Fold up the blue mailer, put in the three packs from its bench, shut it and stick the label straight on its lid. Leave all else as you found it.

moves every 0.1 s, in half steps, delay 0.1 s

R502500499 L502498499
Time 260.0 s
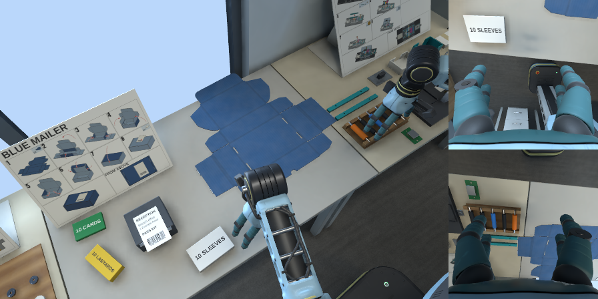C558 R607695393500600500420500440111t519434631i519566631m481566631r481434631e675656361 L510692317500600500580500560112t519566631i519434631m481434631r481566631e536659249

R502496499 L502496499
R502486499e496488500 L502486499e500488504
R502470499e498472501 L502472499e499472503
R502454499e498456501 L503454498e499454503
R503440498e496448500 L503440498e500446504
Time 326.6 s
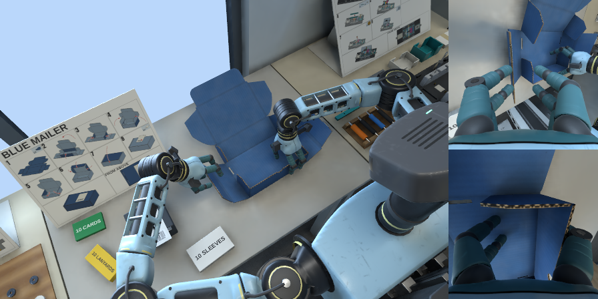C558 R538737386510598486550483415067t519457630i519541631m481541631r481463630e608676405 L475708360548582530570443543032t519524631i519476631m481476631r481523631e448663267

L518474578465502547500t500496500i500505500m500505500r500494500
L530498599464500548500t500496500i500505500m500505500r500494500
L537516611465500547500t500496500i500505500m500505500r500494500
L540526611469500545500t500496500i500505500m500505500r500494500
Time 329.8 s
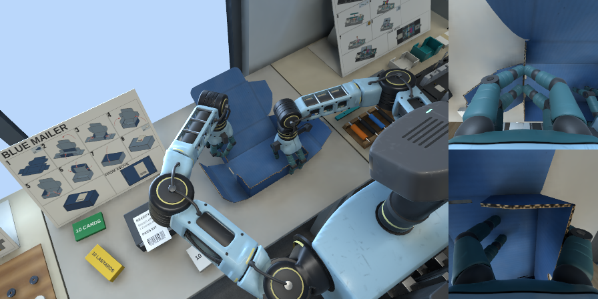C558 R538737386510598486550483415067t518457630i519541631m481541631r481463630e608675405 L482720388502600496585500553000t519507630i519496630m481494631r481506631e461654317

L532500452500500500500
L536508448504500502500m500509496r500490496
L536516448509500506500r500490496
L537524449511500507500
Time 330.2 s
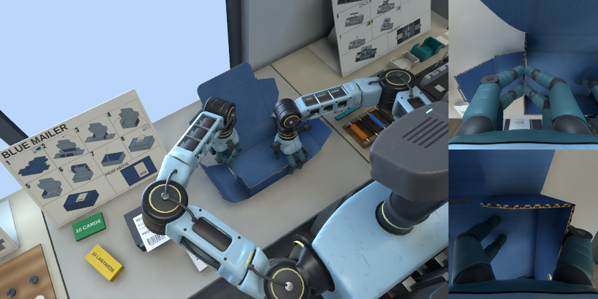C558 R538737386510598486550483415067t519457630i519541631m481541631r481463630e608675405 L487719381502600498585500553000t519507630i519497630m481494631r481505631e458653312

L532526457511500507500i500507497m500510496
L526524465510500505500t500496499r500489496
L516522476
L509522488t500495499m500511496r500490496
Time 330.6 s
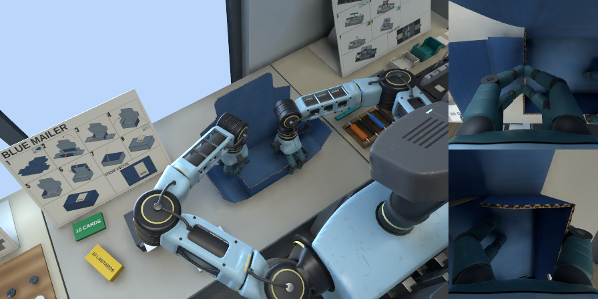C558 R538737386510598486550483415067t518457630i519541631m481541631r481463630e608675405 L492723374498600504585500553000t519507630i519497630m481493631r481505631e455653307

L504518495500500500500t500494498i500508497m500513495r500489495
L502514499t500496499i500507498m500511496
Lt500496498i500507497r500490496
hold
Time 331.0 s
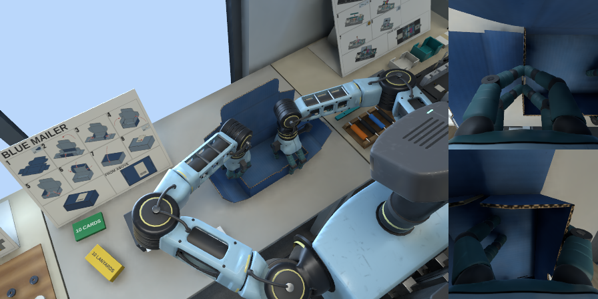C558 R538737386510598486550483415067t518457630i519541631m481541631r481463630e608675405 L494725372496600507585499553000t518506630i519497630m481494631r481503631e455653306

Lr500491496
hold
R505512497
R507482493t500499501i500501501m500500501r500495501 L500510500493500497500
R510446489493498497500t500498501i500503501m500503501r500493501 L498510501487500494500
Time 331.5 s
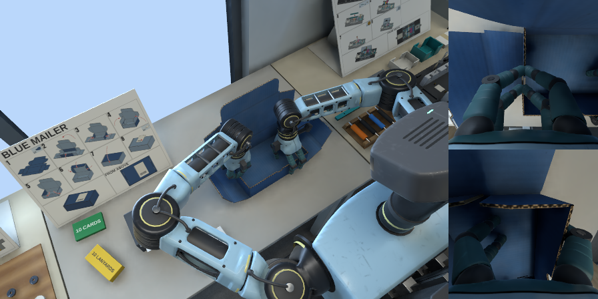C558 R538737386510598486550483415067t518457630i519541631m481541631r481462630e608675405 L494725372496600507585499553000t518507630i519498630m481494632r481503631e455653306

R510404489497496499500t500498500i500505500m500505500r500493500
R509376492504496502500t500498500 L500510500492500495500
R508380498508498505500e510440505 L500510500
R507400500508500505500
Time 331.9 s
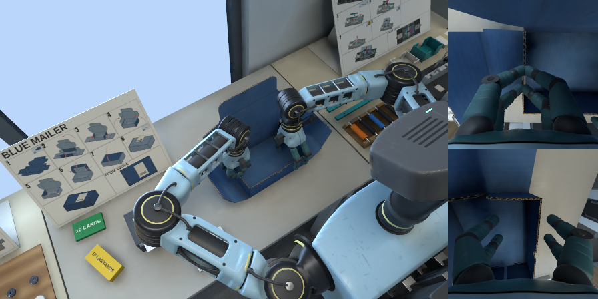C558 R540725384510598485552482416073t518455631i519544631m481544631r481455631e609671406 L494725372499600502585500553000t518507630i519498630m481494632r481503631e455653307

R504434502i500501500m500501500
hold
R500488500
hold
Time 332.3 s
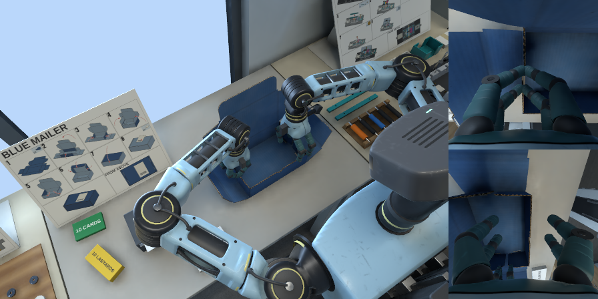C558 R540712385508599488552486416075t518454631i519546631m481546631r481454631e611664406 L494725372499600502585500553000t518507630i519498630m481494632r481503631e455654307

hold
hold
R523496521508468516500t500512500i500488500m500488500r500513500
R546490544514434534500
R568486564519408547500t500512500i500488500m500488500r500512500
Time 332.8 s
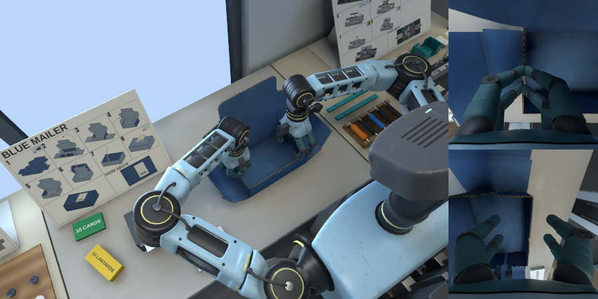C558 R542711386505599490559490420064t518460631i519541631m481541631r481459631e612664406 L494725372499600502585499553000t518507630i519498629m481494632r481503631e455654307

R576484571522400552500t500503500 L500510500497500499500
R577484572524398551500t500509499i500487498m500487498r500513498
R575484573525398553500t500505500i500496500m500496500r500504500
R574486574525398553500t500508499i500489498m500489498r500511498
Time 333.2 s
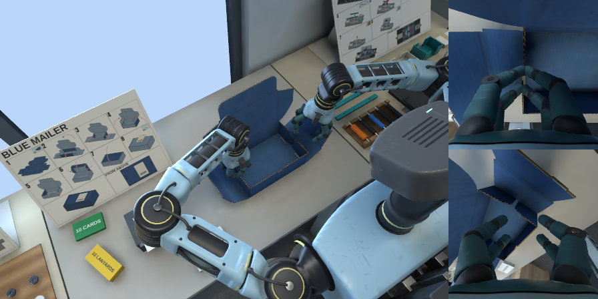C558 R552709396481598497589516457047t518468631i519531631m481531631r481469631e637666404 L494725372499600502585500553000t518507630i519498630m481494632r481503631e455654307

R574488574525398553500t500519495i500473491m500473491r500527491
R577492580522400552500t500499501i500501501m500501501r500498501
R582498584521408553500t500494501
R588518587512434547500i500515504m500515504
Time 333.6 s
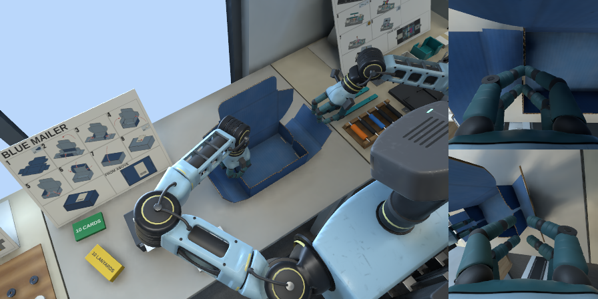C558 R565707410453588489585548521021t518479630i519517629m481517629r481483628e660668392 L494725372499600502585500553000t518507630i519498630m481494632r481503631e455654307

R591544583503462540500
R577576568495484531500
R552600546491494524500
R513620518492498517500
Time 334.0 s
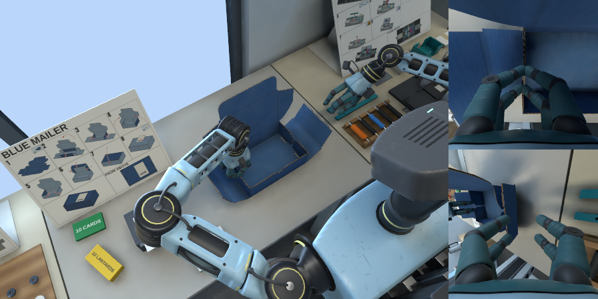C558 R579714423438575478565565540039t518472631i519528631m481528631r481472631e669668384 L494725372499600502585500553000t518507630i519498630m481494632r481503631e455654307

R478618490495500510500
R443564465
R417498445e483504518
R400444437503504501500
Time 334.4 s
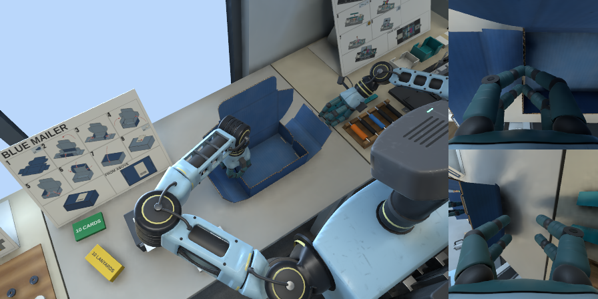C558 R575730422433570475560571537039t518472631i519528631m481528631r481472631e667672385 L494725372499600502585500553000t518507630i519498630m481494632r481503631e455654307

R392426435506506501500
R393434437507508503500
R396452437508508505500
R401474441511510503500
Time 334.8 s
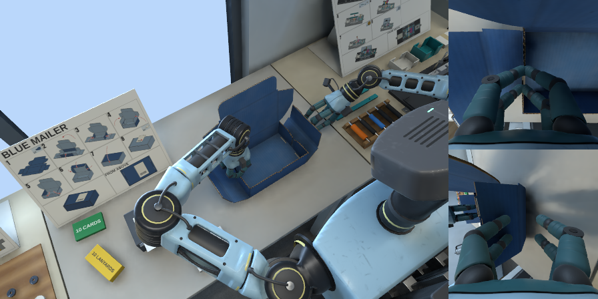C558 R560720413433571478561570537039t518472631i519528631m481528631r481472631e664671389 L494725372499600502585500553000t518507630i519498630m481494632r481503631e455653307

R407490447517510497500
R419504456530512484500e436500544
R434514465543514471500
R450520479557516463500
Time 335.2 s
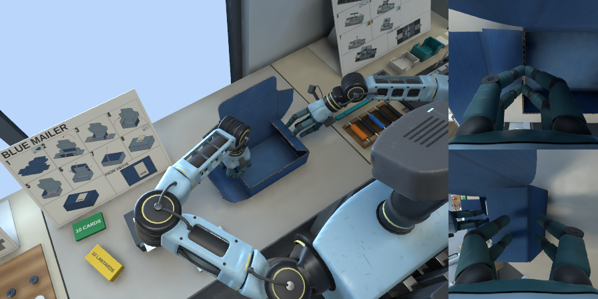C558 R545718404433574488565565540039t518472631i519528631m481528631r481473631e656673395 L494725372499600502585500553000t518507630i519498630m481494632r481503631e455653307

R463522490560518461500r500498500
R477516497548514471500
Rm500497500
Rm500495499
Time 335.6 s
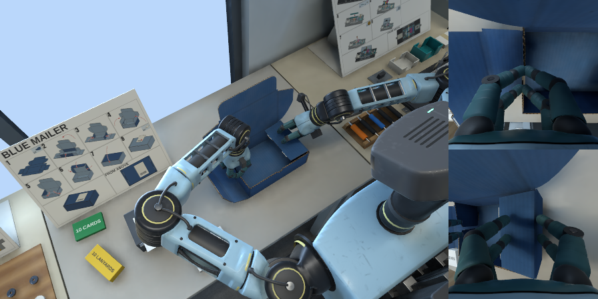C558 R538721402451585519579535550039t518472631i519528631m481532631r481471631e642672402 L494725372499600502585500553000t518507630i519498630m481494632r481503631e455654307

Rm500494499
R498504501m500493499r500501500
Rm500492499
R500508504505500497500t500504500i500495500m500499500r500505500
R504514510512502497500
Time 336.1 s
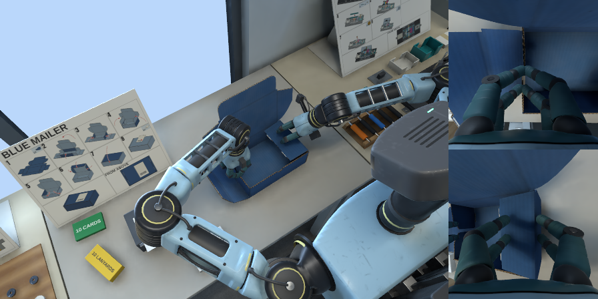C558 R538721402452585522580533550039t518472631i519528631m481532631r481470631e640672403 L494725372499600502585500553000t518507630i519498630m481493632r481503631e455654307

R506524513520502495500t500504500i500495500m500500499
R506530513528504492500t500504500i500495500m500500499r500505500
R505532511533506492500t500504500i500499500m500501500r500501500
R502534508535506492500t500504501i500501500r500499500
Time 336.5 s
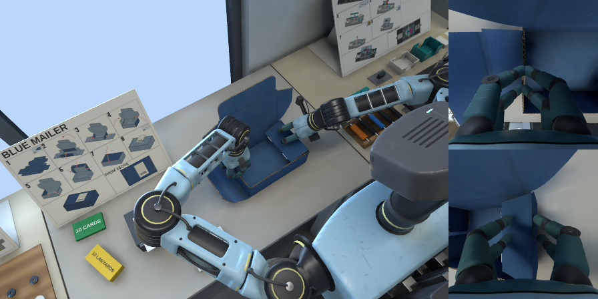C558 R539724404454584530581526552029t518477631i519523631m481532631r481473631e639673403 L494725372499600502585500553000t518507630i519498630m481494632r481503631e455654307

R501534509538506493500t500504501m500500501r500499500
R501534506539504495500t500505500
R501530506537504496500t500506500
R503524505535502495500t500506500r500501500
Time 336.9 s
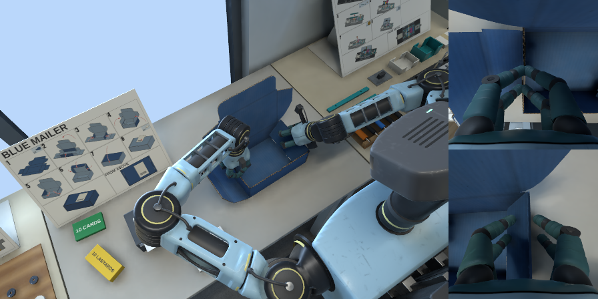C558 R539729406458577547584513553025t518482631i519524631m481532631r481471631e634676404 L494725372499600502585500553000t518507630i519498630m481494632r481503631e455654307

R503516505527502495500t500505498i500492498m500491498r500509498
R503510505521502496500t500516492i500473489m500472491r500527491
R503508505513502499500t500526484i500460477m500458480r500541479
R506506506t500526483i500462474m500461478r500541476
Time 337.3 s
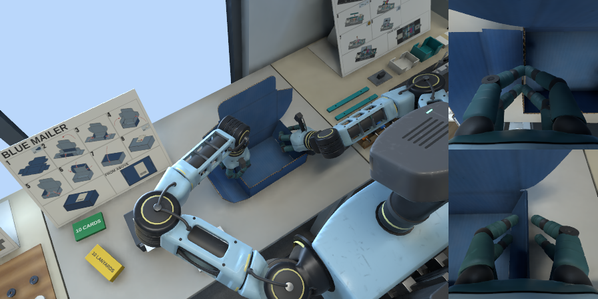C558 R539731406460570559584503554018t519486631i519520630m481528631r481474631e630679404 L494725372499600502585500553000t518507630i519498630m481493632r481503631e455654307

R507502503503500498500t500524485i500464476m500471484r500535479
Ri500466477m500474485r500532481
Rm500475486
hold
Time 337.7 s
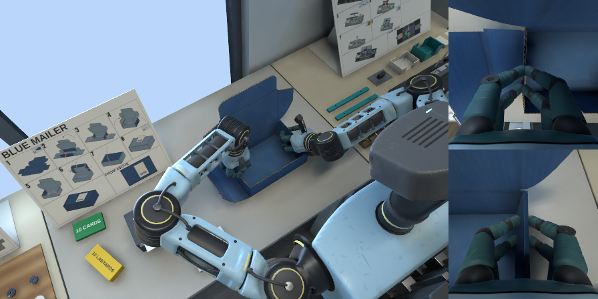C558 R540732407460567563584500554005t518491628i519512628m481512626r481484628e629680404 L494725372499600502585500553000t518507630i519498630m481494632r481503631e455654307

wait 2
R502504499t500518490i500473484m500482491r500525487
R499508498t500513494i500480490m500490497r500516493
R499518498502500499500t500508497i500487495m500497500r500509497e491502501
R499528498501500497500t500505498i500491496m500501501r500505498
R499536498501500494500t500504499i500493498m500503502r500502500 Li500506498
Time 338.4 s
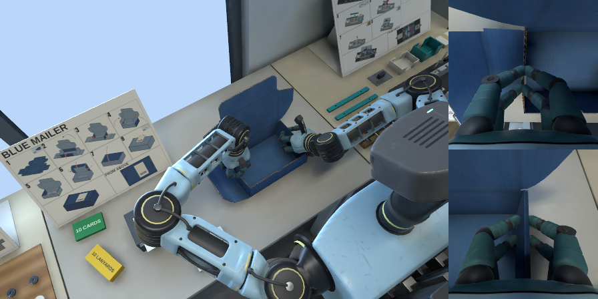C558 R540732407460566564584499554007t519490629i519513628m481514627r481483629e629680404 L494725372499600502585500553000t518507630i519498630m481493632r481503631e455654307

R500538500500500493500t500503499i500495499m500502501r500502499
Rt500501500i500495499m500503501r500500501
Ri500496499m500503500r500498500
R500524504t500499501m500503501r500497501
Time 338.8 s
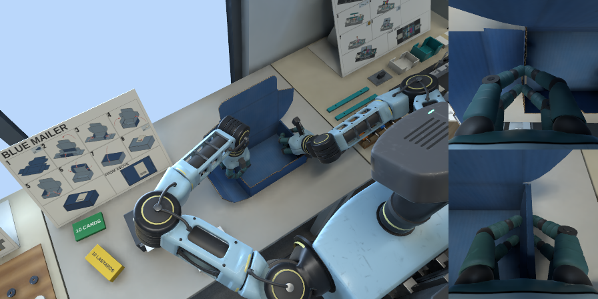C558 R539734406464569563585496553008t519492628i519516629m481517629r481485628e626680404 L494725372499600502585500553000t518507630i519498630m481493632r481503631e455653308

Ri500496499m500503501
Rr500497501
Rt500499500m500502500
R501512506507498507500t500506497i500484494m500490497r500510497
R502504508505498511500t500516491i500470484m500474488r500526487 Li500507497
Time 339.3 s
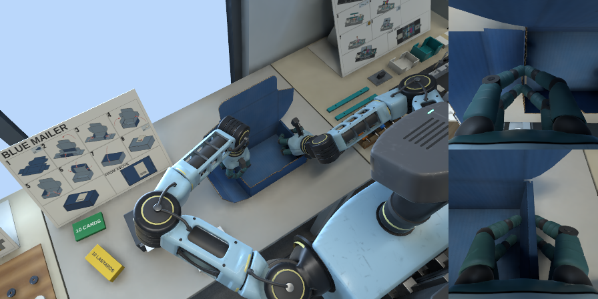C558 R539735406465570562585496553011t519491629i519518630m481521630r481482629e625680404 L494725372499600502585500553000t518507630i519498630m481493632r481503631e455654308

R502502508t500522485i500460473m500465479r500534478
Rr500527482
R502502503t500521487i500459471m500466477r500522485 Li500506497
Rt500521488r500522486
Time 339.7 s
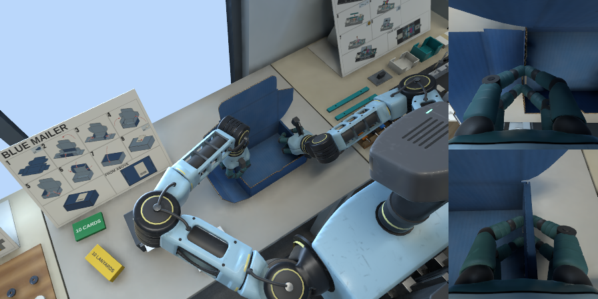C558 R539735406466570562586497551002t519496626i519515629m481515628r481496624e626681404 L494725372499600502585500553000t518507630i519498630m481493632r481503631e455654307

Rm500466478
R500500500500500500500r500522485 L500500500500500500500
hold
hold
hold
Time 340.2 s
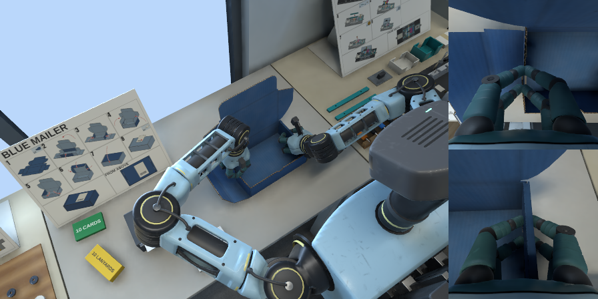C558 R539735406468571563587496550002t519496627i519514629m481515628r481496625e624681405 L494724372499600502585500553000t518507630i519498630m481493632r481503631e455653307

R502500499
Rt500521487i500461472m500467478r500521485
R503500501502496508500t500516492i500468481m500474486r500514492 L502506499497500499500
R505498504504490514500t500514493i500470483m500477488r500511494e531492497 L502512499
R505492504505490516500t500515492i500469482m500476487r500513493
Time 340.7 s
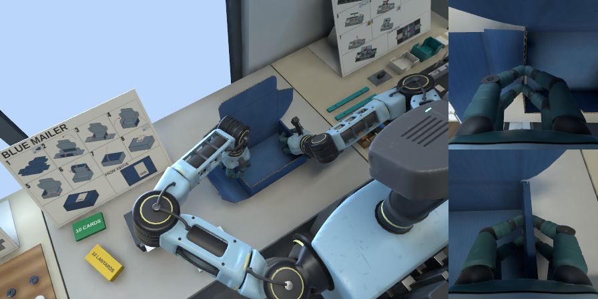C558 R539735407466570563586496550002t519496627i519514630m481515628r481496625e625681404 L494724372499600502585500553000t518507630i519497630m481492633r481503631e455653307

R505486504t500518489i500465477m500471482r500517489 L500512500497500499500
R503482501t500521486i500461472m500467478r500520486 L498512501
Rt500522485i500459469m500465475r500522484
R500486500i500460470
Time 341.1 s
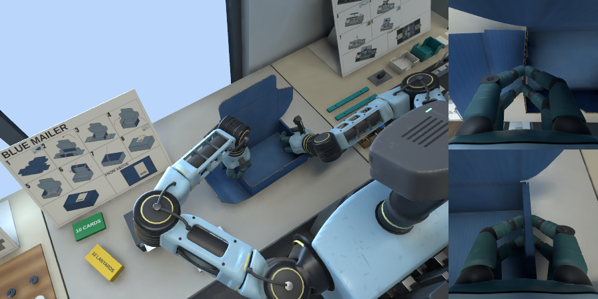C558 R540734407464569562586499551002t518496628i519514630m481515629r481496625e627679405 L494725372499600502585500553000t518507630i519498630m481492633r481504631e455653307

Rr500521485
hold
hold
R507498503
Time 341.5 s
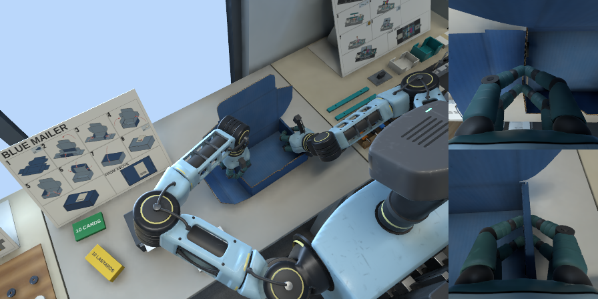C558 R540733407465569563586498551002t518496628i519514630m481516629r481497625e627679405 L494725372499600502585500553000t518507630i519498629m481492633r481504631e455653307

R510502505t500518489i500465477m500471483r500514491
R510512505t500512493i500473484m500479489r500507496e527490498
R508520505t501508497i500479490m500486494r500501500e514482501
R504524502507490507500t501506498i500483492m500490496r500497501e502478503
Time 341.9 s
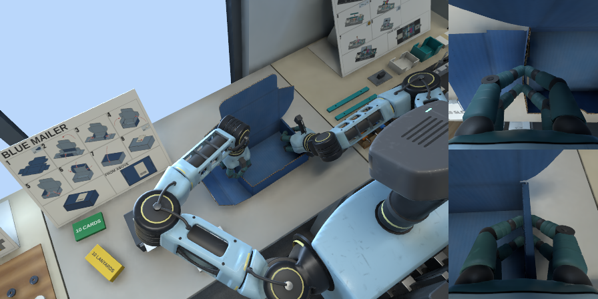C558 R541734408464569563586498551003t518495628i519514630m481515629r481495625e628678405 L494725372499600502585500553000t518507630i519497630m481493633r481504631e455653308

R504522502508492505500t500504499i500486494m500493497r500495502e498480504
R502524503t500503499i500487495m500495498r500494503e501492502
Rt500502499i500490496m500497499r500496502e506502499
Ri500491496m500498499r500496501
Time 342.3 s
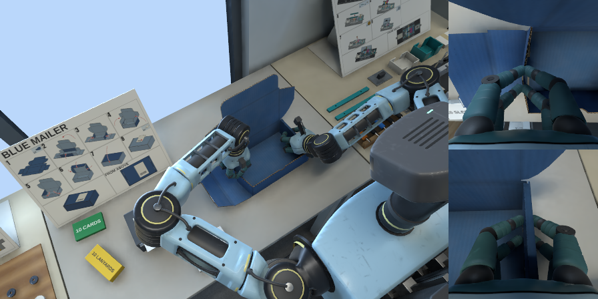C558 R541735407465569564586496551004t519495629i519516630m481516629r481491627e625674406 L494725372499600502585500553000t518507630i519497630m481492633r481504631e455653308

R502520503505492509500t500501500i500491497m500499500
Ri500491497m500499500r500497501
Ri500491498m500499500
Rt499500500i500492498m500499500r500498501 L507510503501500502500
L517510508505498504500
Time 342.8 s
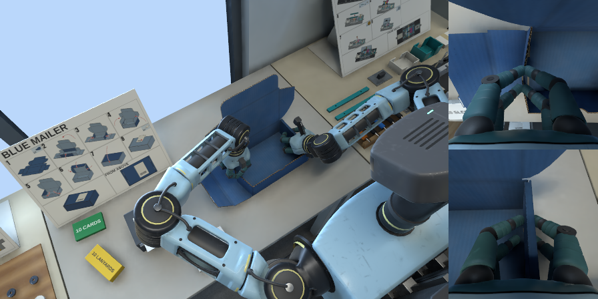C558 R541736407465569563586496552006t519495629i519517631m481518629r481487629e625674406 L494725372499600502585500553000t518507630i519498630m481492633r481504631e455654308

Rm500499500 L522510510509498506500
Rr500499500 L520508509r500492497
Rt501500500 Li500507497
hold
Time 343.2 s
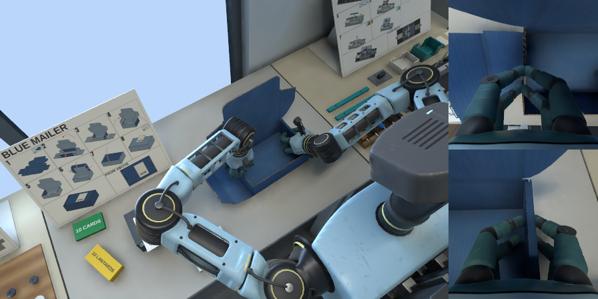C558 R541736407465569563585497552006t518495629i519517631m481518630r481486629e625674406 L496725373497600506584500554000t518507630i519497630m481492632r481502630e456653309

hold
hold
Rm500499499r500499500 L498468489509498495500i500506498m500511495r500493497
Rt500503499i500486495m500493498r500504499 L490428473519498486500t500498499i500502499m500505498r500497499
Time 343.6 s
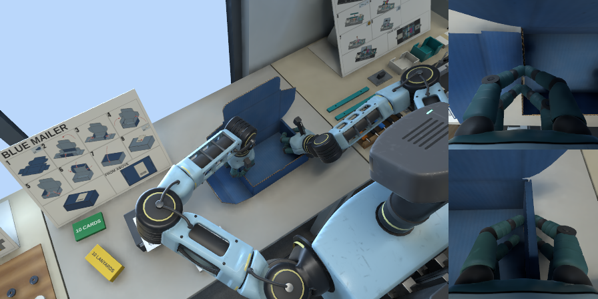C558 R541736407464570562585497552006t519495629i519517631m481519630r481486629e625674406 L497725373497600506584500554000t518507630i519498630m481492632r481501630e456653309

Rt500508496i500479491m500486494r500512495 L468404456531498474500t500503500i500496500m500496500r500506500
Rt500509495i500479490m500485494r500512495 L442408440536498464500t500515500i500484500m500486499r500518500
Ri500479490 L415434430537498454500t500520500i500477500m500481498r500524500
Ri500480491r500505498 L396456426537498449500r500520500
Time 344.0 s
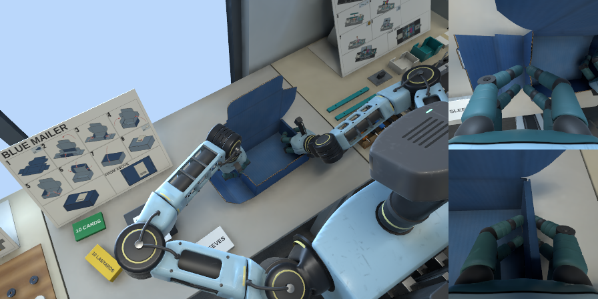C558 R541736408463568563585497553004t519495629i519515630m481515628r481493626e626674406 L493713368508598520583482554003t518512631i519492630m481488632r481508631e450653291

L385480423534500449500
L381498425531500451500
L381522432526500458500
L390546443521500466500r500501500
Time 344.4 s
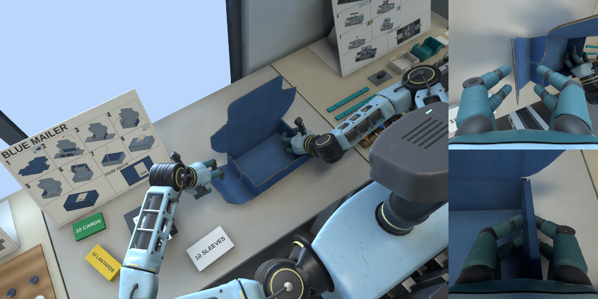C558 R541736408462568563584497554004t519495628i519515630m481515628r481494625e626674406 L474707354537584540571446546039t518528631i519473631m481472631r481527631e450662259

L415576461516500476500
L447600479512498481500
L487618498509498488500
L521614515506498491500
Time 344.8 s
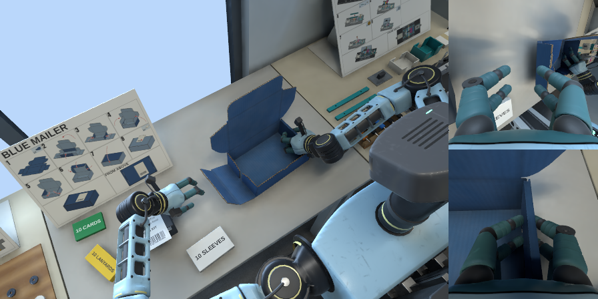C558 R541736408462568563584497554004t519495628i519515630m481515628r481494625e626674406 L460720348550572548561432540039t518528631i519473631m481472631r481528631e454666249

L557560535
L582494553
Re502512499 L599442566502498503500e488486531
L604424570505494504500
